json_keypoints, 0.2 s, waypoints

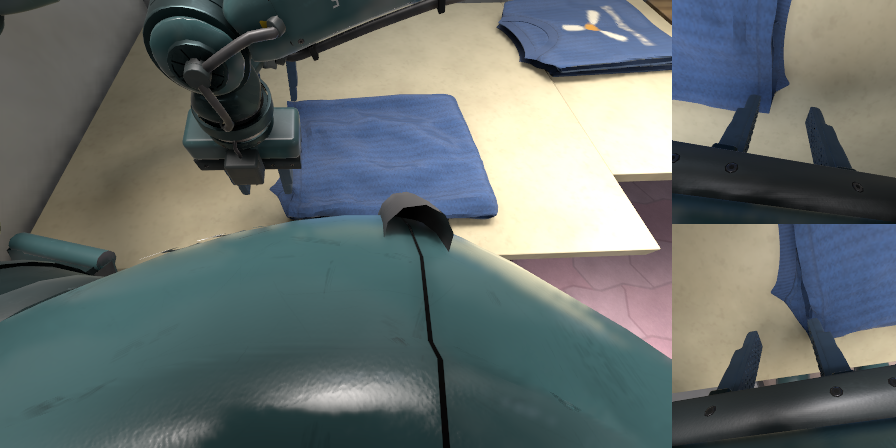R 294 156 846, 11 6 -99, 25 -97 -3, 48. L 489 204 843, -1 3 -100, -24 97 3, 48. Base. Head 12 62. Camera 92 13 1154, 46 10 -88, 21 -98 0
{"right": {"points": [280.5, 148.3, 964.8, 285.2, 188.5, 846.8, 302.4, 122.7, 844.7]}, "left": {"points": [490.5, 200.6, 963.3, 481.1, 236.6, 844.3, 497.5, 171.0, 842.4]}, "base": [0.0, 0.0, 0.000], "head": [0.208, 1.082]}

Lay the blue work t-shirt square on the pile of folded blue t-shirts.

{"right": {"points": [281.4, 144.7, 970.9, 286.7, 181.2, 851.6, 304.1, 114.3, 852.0]}, "left": {"points": [492.0, 193.7, 969.3, 482.9, 227.5, 849.5, 499.7, 160.5, 849.2]}, "base": [0.0, 0.4, 0.000], "head": [0.208, 1.080]}
